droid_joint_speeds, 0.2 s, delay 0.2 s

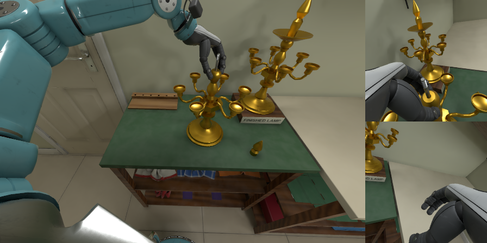R joints 128 76 -85 127 80 -94 75, 455 -332 295, 5 12 -99, 91 -41 0, 52, tips 15 13 124, 24 80 125, 6 80 125. L joints 123 43 -98 89 111 -54 34, 581 116 290, -18 -42 -89, -94 35 2, 31, tips 15 -23 124, 23 -68 125, 6 -69 125. Torso joints 234. Base. Camera 171 34 489, 63 30 -72, 43 -90 0

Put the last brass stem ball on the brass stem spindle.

[0.00, 0.00, 0.00, 0.00, 0.00, 0.00, 0.00, 0.46, 0.000, 0.000, 0.000, 0.000, 0.000, 0.000, 0.000, 0.000, 0.000, 0.00, 0.00, 0.00, 0.00, 0.00, 0.00, 0.00, 0.59, -0.001, 0.017, 0.001, 0.001, -0.024, 0.001, 0.000, -0.023, 0.001, 0.000, 0.000, 0.000, 0.00]
